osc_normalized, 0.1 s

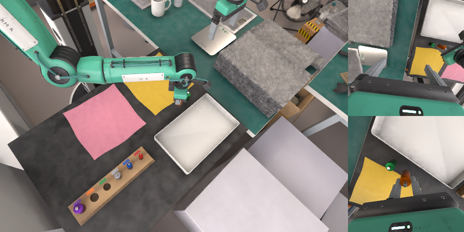R 519 104 77, -1 1 -100, 70 -72 -1, 27. L 485 328 289, 0 0 -100, 0 -100 0, 110. Base. Camera 775 -247 819, -25 34 -90, 68 73 9

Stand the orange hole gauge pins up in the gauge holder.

[0.016, -0.096, 0.094, 0.000, -0.001, -0.045, 0.98, 0.000, 0.000, 0.000, 0.000, 0.000, 0.000, -1.00, 0.000, 0.000, 0.000]
